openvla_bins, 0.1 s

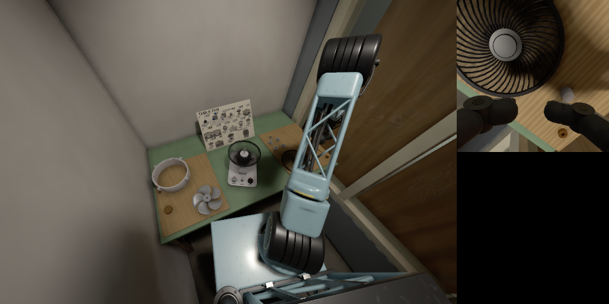R 551 -27 1017, 4 56 83, 40 -77 50, 25, tips 0 -27 158, 30 121 160, 0 22 160, -30 125 157. Base. Camera 1700, 0 -62 -78

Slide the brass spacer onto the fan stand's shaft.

141 129 131 129 119 115 42 128 128 128 128 128 128 128 128 128 128 128 128 128 128 128
